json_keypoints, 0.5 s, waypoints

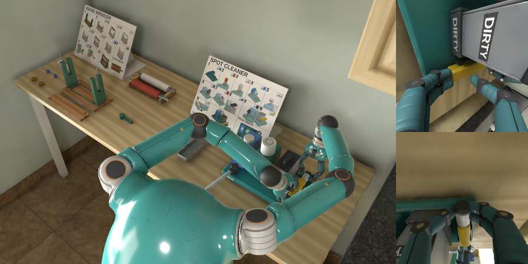R 562 -315 51, -30 8 -95, -25 -97 0, 20, tips 0 -18 145, 12 18 145, -12 19 145. L 433 -283 74, 51 -33 -79, 77 -23 59, 32, tips 0 24 146, 12 -27 146, -12 -23 147. Base. Camera -513 -312 1219, 66 30 -69, 41 -91 0
{"right": {"points": [598.2, -324.1, 165.1, 567.3, -295.6, 51.0, 557.5, -334.0, 50.9], "thumb": [0.0, -18.0, 145.0], "index": [11.5, 18.3, 145.4], "middle": [-11.5, 19.2, 145.2]}, "left": {"points": [371.4, -243.5, 168.9, 452.6, -289.5, 89.2, 412.8, -277.3, 58.4], "thumb": [0.0, 23.9, 145.6], "index": [11.5, -26.8, 146.3], "middle": [-11.5, -23.3, 146.5]}, "base": [0.0, 0.0, 0.000]}

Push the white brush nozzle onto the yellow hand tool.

{"right": {"points": [598.7, -325.2, 161.3, 564.3, -303.3, 47.7, 558.0, -328.3, 47.7], "thumb": [0.0, 15.9, 124.4], "index": [11.5, -6.7, 134.4], "middle": [-11.5, -6.0, 134.3]}, "left": {"points": [360.9, -237.4, 177.8, 443.1, -283.1, 99.5, 406.7, -272.4, 69.9], "thumb": [0.0, 23.9, 145.9], "index": [11.5, -18.7, 147.1], "middle": [-11.5, -23.2, 146.6]}, "base": [-0.1, -0.1, 0.000]}
